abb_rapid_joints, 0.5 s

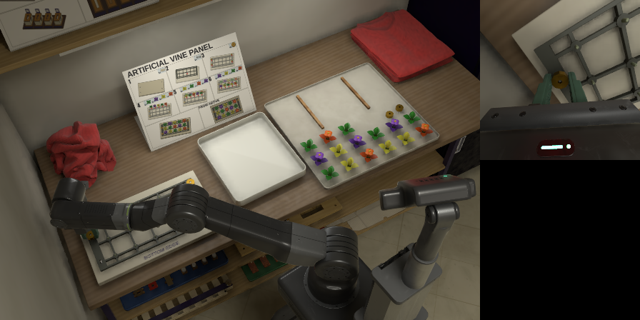R joints -51 71 21 0 87 81, 586 542 46, 0 0 -100, -50 -86 0, 27. Torso joints 411. Base. Camera -438 561 1520, 53 -30 -79, -55 -84 -5
MoveAbsJ [-50.8,71.2,21.4,0.0,87.1,81.0], vmax, fine, tool0;
g_MoveTo 26.5;
Set_torso [411.3];
Set_base [0.0,0.0,0.0];

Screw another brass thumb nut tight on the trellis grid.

MoveAbsJ [-50.8,71.5,20.7,-0.1,87.9,80.0], vmax, fine, tool0;
g_MoveTo 41.5;
Set_base [0.0,0.1,0.0];
